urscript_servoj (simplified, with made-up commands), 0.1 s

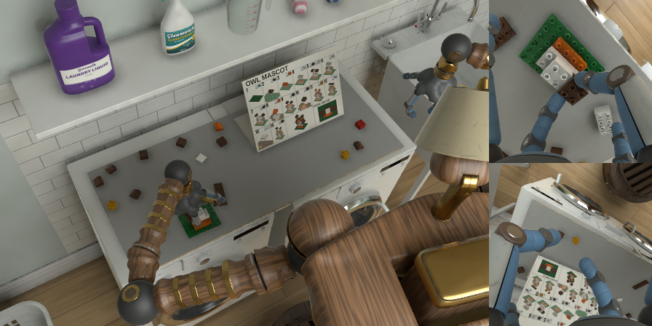R joints 70 101 -78 125 106 -94 -34, 531 -318 384, 0 0 -100, 0 100 0, 44, tips 0 -32 179, 146 0 158, 0 32 179, -146 0 158. L joints 93 74 -103 119 75 -83 41, 486 472 83, 1 -12 -99, -97 -22 1, 25, tips 0 21 178, 117 0 177, 0 -23 178, -115 0 177. Torso joints 408. Base. Camera -360 587 1674, 53 -18 -83, -25 -97 5
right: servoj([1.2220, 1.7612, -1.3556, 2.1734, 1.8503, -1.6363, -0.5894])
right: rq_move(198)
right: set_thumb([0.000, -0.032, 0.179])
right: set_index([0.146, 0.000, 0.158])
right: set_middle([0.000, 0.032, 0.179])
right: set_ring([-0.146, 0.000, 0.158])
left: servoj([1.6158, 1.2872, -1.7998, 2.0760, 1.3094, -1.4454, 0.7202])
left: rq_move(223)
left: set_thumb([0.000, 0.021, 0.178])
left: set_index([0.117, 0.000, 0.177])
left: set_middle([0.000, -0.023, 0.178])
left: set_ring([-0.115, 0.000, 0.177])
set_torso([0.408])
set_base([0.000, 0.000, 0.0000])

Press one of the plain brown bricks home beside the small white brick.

right: set_index([0.146, 0.000, 0.157])
right: set_middle([0.000, 0.031, 0.178])
right: set_ring([-0.146, 0.000, 0.157])
left: servoj([1.6171, 1.2826, -1.8056, 2.0735, 1.3027, -1.4419, 0.7185])
left: rq_move(242)
left: set_thumb([0.000, -0.001, 0.165])
left: set_middle([0.000, 0.008, 0.157])
set_base([0.000, 0.000, -0.0003])
